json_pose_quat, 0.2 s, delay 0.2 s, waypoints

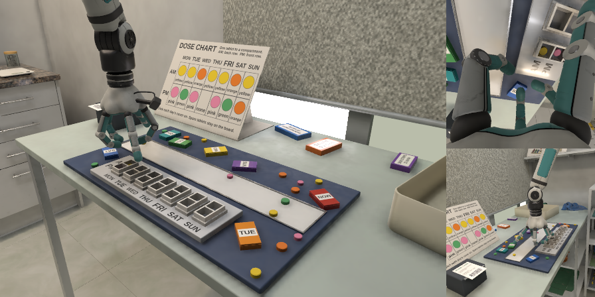R 479 260 66, 0 0 -100, -83 56 0, 40, tips 0 -28 132, 110 -35 132, 16 22 132, -16 22 132, -112 -37 130. Base. Camera 151 -469 383, 61 69 -40, 75 -66 -1
{"arm": {"position": [0.479, 0.260, 0.066], "rotation": [0.003, 0.469, -0.883, 0.000], "gripper": 0.040, "thumb": [0.000, -0.028, 0.132], "index": [0.110, -0.035, 0.132], "middle": [0.016, 0.022, 0.132], "ring": [-0.016, 0.022, 0.132], "little": [-0.112, -0.037, 0.130]}, "base": [0.000, 0.000, 0.000]}

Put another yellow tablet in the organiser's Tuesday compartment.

{"arm": {"position": [0.547, 0.335, 0.060], "rotation": [0.001, 0.469, -0.883, 0.000], "index": [0.114, -0.037, 0.128], "middle": [0.016, 0.023, 0.132], "little": [-0.113, -0.037, 0.130]}}
